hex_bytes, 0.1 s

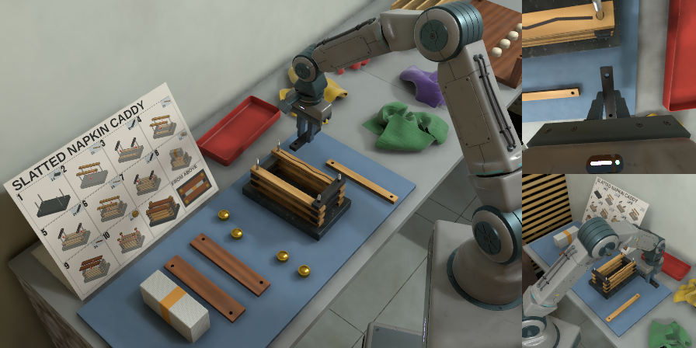R 112 1016 1087, -1 100 0, -76 -1 66, 19. Base. Camera 1091, 0 73 68, 100 0 0

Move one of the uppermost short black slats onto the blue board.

7F87FB8A1800800800FFF800800800
